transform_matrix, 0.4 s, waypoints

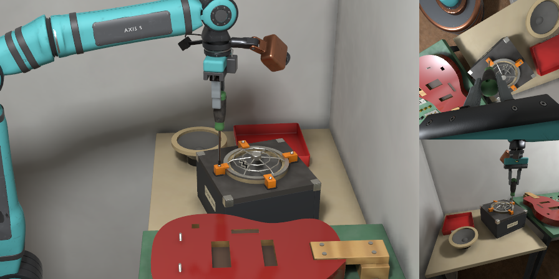R 555 -229 1104, 0 -1 -100, 74 67 -1, 31. Base. Camera -357 -1456 1814, 52 72 -47, 81 -59 -2
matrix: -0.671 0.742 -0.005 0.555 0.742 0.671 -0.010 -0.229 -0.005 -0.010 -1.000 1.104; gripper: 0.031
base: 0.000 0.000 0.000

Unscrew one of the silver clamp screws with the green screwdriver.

matrix: -0.670 0.742 -0.002 0.553 0.742 0.670 -0.001 -0.232 0.000 -0.002 -1.000 1.100; gripper: 0.000
